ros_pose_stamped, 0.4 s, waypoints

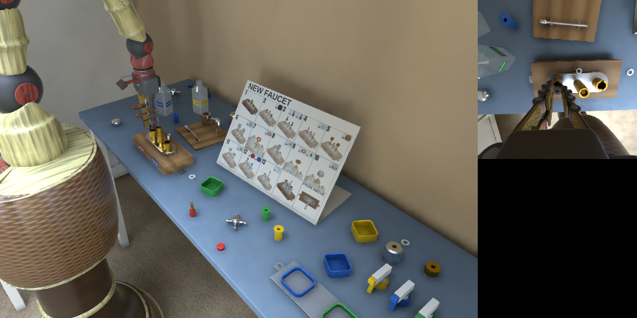R 422 91 110, 0 0 -100, -4 -100 0, 16. Base. Camera -113 -1007 809, 52 62 -59, 76 -65 0
pose: {position: {x: 0.4219, y: 0.0909, z: 0.1095}, orientation: {x: 1.000, y: -0.018, z: -0.001, w: 0.002}}
gripper: {position: 0.0157}
base: {forward: 0.0000, left: 0.0000, turn_left: 0.000}

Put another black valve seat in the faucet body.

pose: {position: {x: 0.4239, y: 0.0901, z: 0.1055}, orientation: {x: 1.000, y: -0.018, z: 0.005, w: 0.002}}
gripper: {position: 0.0095}
